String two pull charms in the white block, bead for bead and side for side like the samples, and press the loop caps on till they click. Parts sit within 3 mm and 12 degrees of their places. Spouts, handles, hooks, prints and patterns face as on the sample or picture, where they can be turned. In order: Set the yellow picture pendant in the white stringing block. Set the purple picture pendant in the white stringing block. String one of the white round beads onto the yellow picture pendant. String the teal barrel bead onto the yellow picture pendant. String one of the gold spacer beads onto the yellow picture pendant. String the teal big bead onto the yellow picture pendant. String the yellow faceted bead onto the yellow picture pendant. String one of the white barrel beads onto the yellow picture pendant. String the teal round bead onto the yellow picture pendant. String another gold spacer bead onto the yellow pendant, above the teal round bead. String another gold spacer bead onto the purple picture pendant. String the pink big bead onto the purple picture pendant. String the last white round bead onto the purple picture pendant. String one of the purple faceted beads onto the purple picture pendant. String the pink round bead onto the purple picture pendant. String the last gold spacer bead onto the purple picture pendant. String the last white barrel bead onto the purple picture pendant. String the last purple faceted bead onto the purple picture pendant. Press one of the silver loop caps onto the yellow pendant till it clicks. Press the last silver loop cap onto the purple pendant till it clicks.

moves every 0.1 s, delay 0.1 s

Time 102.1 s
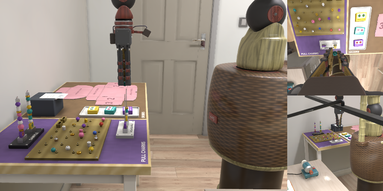C516 R483549469500600500499500600016e554402475

R504505501
R503506501
R502507501
R501512500
R501520500
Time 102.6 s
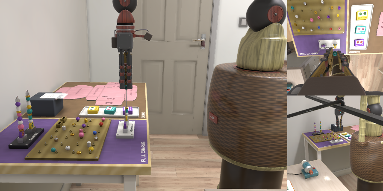C516 R484553469500600500499500600016e552404475

R501526500
R500527501
R501524501
R502518501
R502510501500500501510
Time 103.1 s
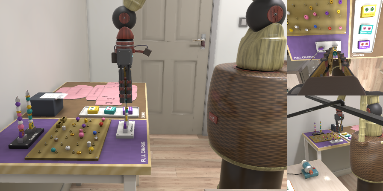C516 R484566469501600500500500600016e545410475

R501504500
R501502500
hold
hold
hold
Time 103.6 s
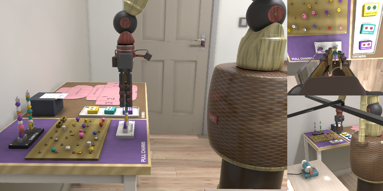C516 R484569469500600500500500600025e543412474

hold
hold
hold
R495497501
R489496501
R482496500500505500500
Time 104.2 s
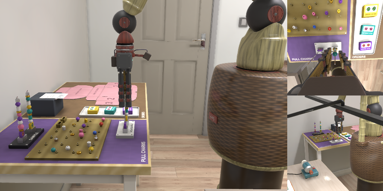C516 R483568469500600500500500600026e543412474

R479496497500510500500
R478498492500514500500
R483500486500517500500
R488503481500519500500
R492503478500519501500
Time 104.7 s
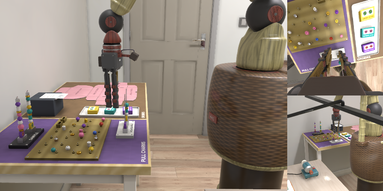C516 R472568464500600500522500598026e538416473

R495504477500518501500
R495504477500518501500
R495505478500519500500
R495505478500519500500
R495505478500518500500
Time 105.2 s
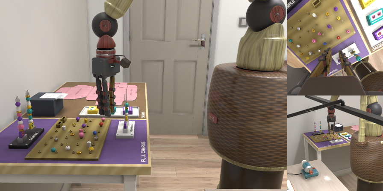C516 R469571452500600500554500584026e534420466

R496505477499518500495
R496504478499519501500
R496504478500519501500
R496504478500518500500
R495505478500518500500
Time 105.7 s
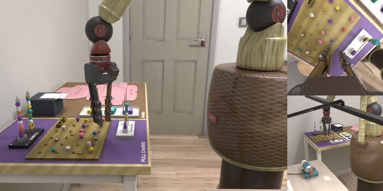C516 R466575438500600500581499559021e531425457

R495505478499519500500
R495504478499519501500
R496504478500518501500
R496505478500518500500
R495505478500519500500
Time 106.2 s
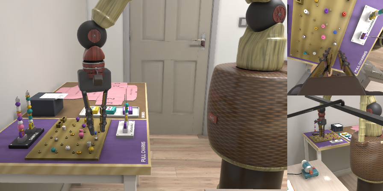C516 R464578426500600500596499528021e529430450

R495505479500518500500
R496503481500516501500
R497502484499513501500
R499501490499509501500
R500500496499505500500
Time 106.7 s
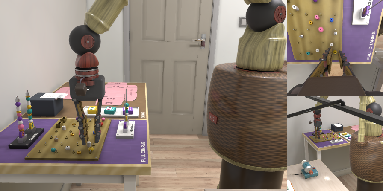C516 R462581416500600500600500503021e528434445

hold
hold
hold
Re493503496
hold
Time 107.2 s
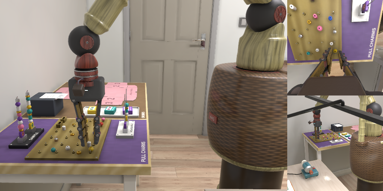C516 R462581416500600500600500500021e527434445

hold
R501503501
R501508502500500501500
R502512502
R501510501500500501489
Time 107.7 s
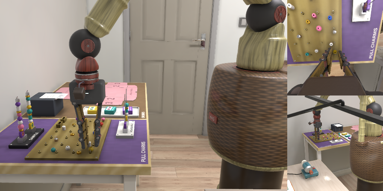C516 R462584416500600500600500500021e526435444

R501507501
R501503501
R501501501
R501499501
hold
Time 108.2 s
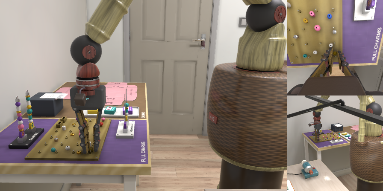C516 R462587416499600500600501500014e525438444

hold
R501498501500500500495
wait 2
R501492501
R501484502499499500500
R503471507499494500500
R506462515499489499500
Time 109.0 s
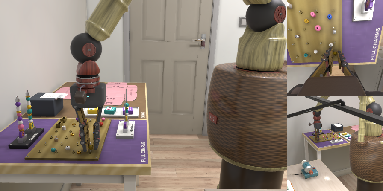C516 R462583416499600499600501502014e528433445

R511460527499485498500
R516464538499483498500
R518467544499482498500
R519469545499482498500
R519470545500482497500
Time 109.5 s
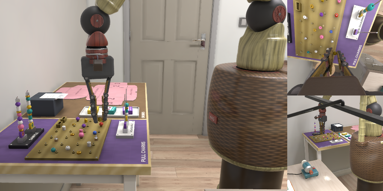C516 R469565433501600497595500530014e537417459

R520470546500481497500
R520471547499481498500
R520474547499482498500
R519480544500484498500
R516487539500486498500
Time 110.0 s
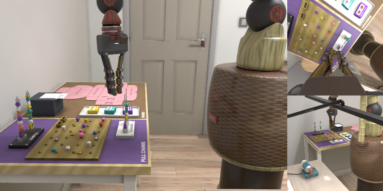C516 R478551457505600496580498560014e548405472

R513495531500490498500
R509499522500493499500
R506500513501495500500
R503498507
R502498503
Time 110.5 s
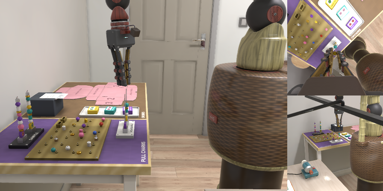C516 R483549469507600497570497571014e551403476

hold
hold
hold
R503501498499500503500
R505503497499500506500
R505504498500500505500
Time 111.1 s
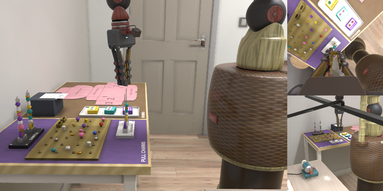C516 R483550469504600497570499571014e553403476

R503505499500500503500
R501507499
R501511500
R501518501
R501525501
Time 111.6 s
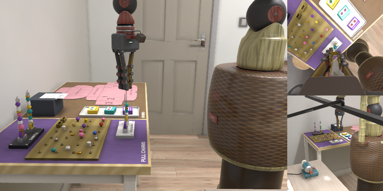C516 R484553468500600497570502571014e552404476

R501524501
R501518500500500501510
R501509500500500501509
R502504500
R501500501
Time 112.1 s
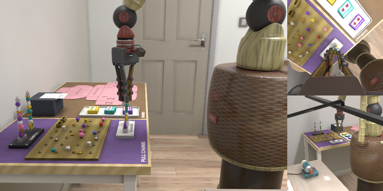C516 R484565469500600497570502571014e545410475

hold
hold
hold
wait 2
R501492500
R501484500
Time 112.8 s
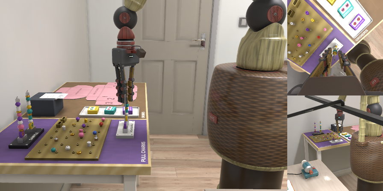C516 R484565469500600497570502571023e546409476

R501471500
R501463500500499499500
R499463499500496500500
R497473495500492500500
R492489487500488500500
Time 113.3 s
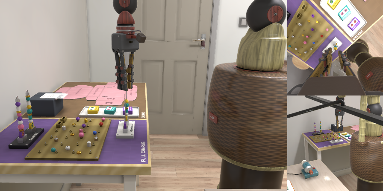C516 R484550468500600497567502574023e555402476

R487502478500485500500
R484513473500482500500
R484517472500481500500
R484519472500480500500
R484519473500480501500
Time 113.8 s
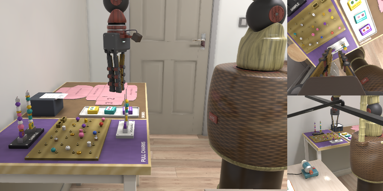C516 R477554455501600498542501591023e545408468

R484519473500481501500
R484519472500481501500
R484519472500480501500
R484519472500480502500
R484519473499481502500
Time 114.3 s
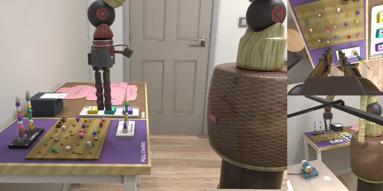C516 R469564441501600500511500599023e537417461

R484519473499481501500
R484520474500481501500
R485520477500483501500
R490519483499490501500
R495516491499496501500
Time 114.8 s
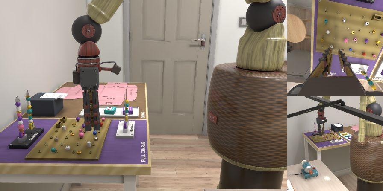C516 R459577426500600500474500597023e527431450

R499510497
R500504500
hold
R501499501
hold
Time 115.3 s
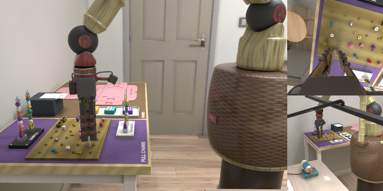C516 R458581424500600500473500596023e526434449

hold
R501503501
R501508501
R501511501
R501511501500501500485
R501508501
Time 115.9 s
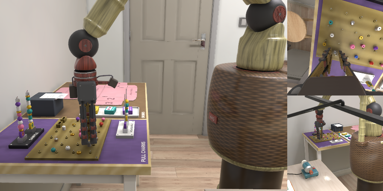C516 R458585424500600500473500596023e524437449

R500503501500500500500
hold
hold
hold
hold
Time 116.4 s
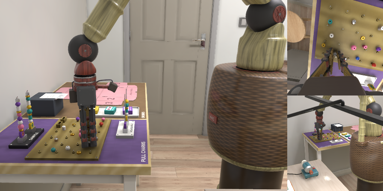C516 R458587424500600500474500596010e523438449

hold
R501499501500500500497
hold
hold
R501493501
R501485502
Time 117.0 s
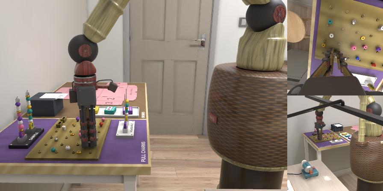C516 R458587424500600500474500596009e524438449

R503473505499502500500
R507464511500504500500
R513460521500505500500
R518462530500506500500
R521465537500506500500
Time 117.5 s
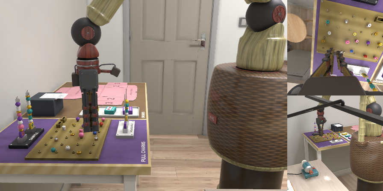C516 R462572430499600500479500598009e532423455

R522467538500506499500
R522468539500506499500
R522469539501506499500
R523470540501506499500
R523473540501506499500
